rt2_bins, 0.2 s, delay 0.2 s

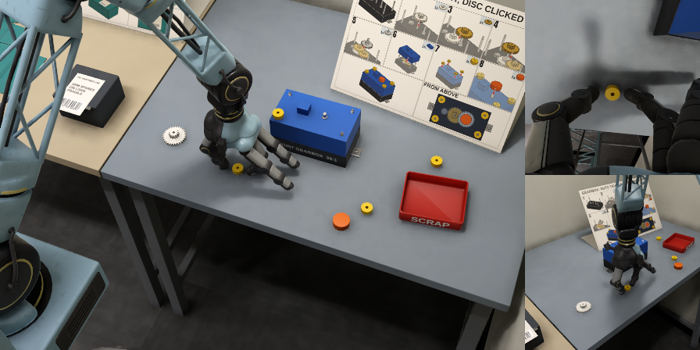R 575 -179 23, 0 0 -100, 9 -100 0, 39, tips 0 -33 176, 30 121 160, 0 29 178, -30 125 156. Base. Camera -259 -683 1291, 52 28 -80, 39 -92 -6

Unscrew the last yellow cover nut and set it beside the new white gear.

0 128 128 140 128 128 121 223 128 136 126 128 123 133 128 117 125 128 123 133 128 128 128
